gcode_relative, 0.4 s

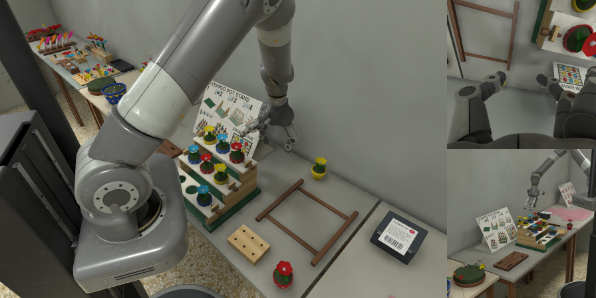R 519 312 259, 7 4 -100, -61 80 -2, 63, tips 0 -44 176, 30 124 157, 0 42 178, -30 125 157. Base. Camera 185 -384 856, 15 76 -63, 97 -25 -6

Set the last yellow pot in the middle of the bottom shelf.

G91 G1 X83.0 Y6.4 Z-45.5 A1.0 B-1.1 C-6.1 S63.6
